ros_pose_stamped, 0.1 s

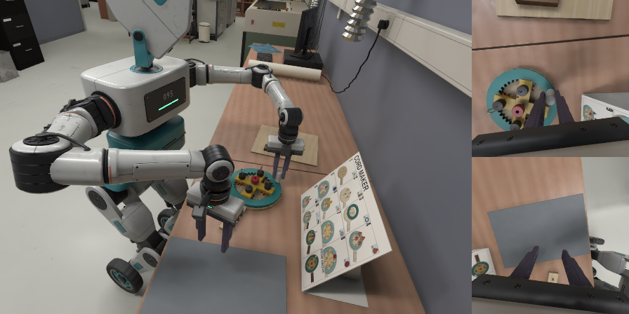R 484 -262 141, 0 0 -100, -100 1 0, 60. L 525 181 70, 0 0 -100, 93 37 0, 23. Base. Camera 690 -639 730, -32 74 -59, 89 45 8
right_pose: {position: {x: 0.4838, y: -0.2618, z: 0.1405}, orientation: {x: -0.704, y: 0.711, z: 0.001, w: 0.000}}
right_gripper: {position: 0.0598}
left_pose: {position: {x: 0.5251, y: 0.1806, z: 0.0701}, orientation: {x: -0.562, y: -0.827, z: -0.002, w: 0.001}}
left_gripper: {position: 0.0234}
base: {forward: 0.0000, left: 0.0000, turn_left: 0.000}

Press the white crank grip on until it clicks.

right_pose: {position: {x: 0.4836, y: -0.2617, z: 0.1402}, orientation: {x: -0.705, y: 0.710, z: 0.001, w: 0.000}}
left_pose: {position: {x: 0.5251, y: 0.1806, z: 0.0646}, orientation: {x: -0.562, y: -0.827, z: -0.002, w: 0.000}}
left_gripper: {position: 0.0000}
base: {forward: 0.0001, left: 0.0000, turn_left: 0.000}
